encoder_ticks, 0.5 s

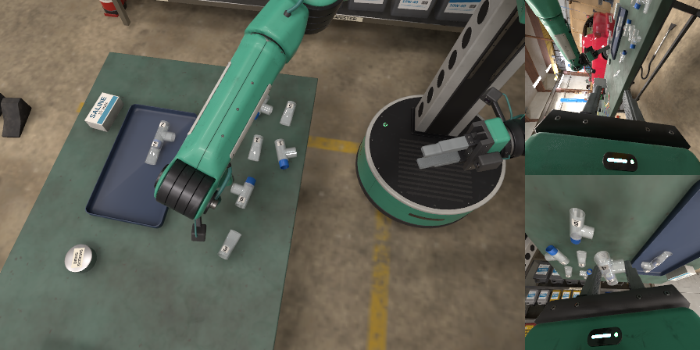R joints 89 53 -110 37 -91 106 -41, 553 -721 94, -55 -14 -83, 36 -93 -8, 44. L joints 44 2 -72 101 -158 32 -69, 475 -302 138, 31 -93 -20, -6 19 -98, 41. Torso joints 651. Camera 831 -527 732, -40 -12 -91, -19 98 -4
3059,2654,794,2468,1009,3252,1580,44,2545,2069,1229,3196,254,2416,1261,41,651

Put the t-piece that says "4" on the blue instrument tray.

3092,2753,767,2566,852,2961,1140,34,2546,2068,1228,3194,255,2415,1261,41,651
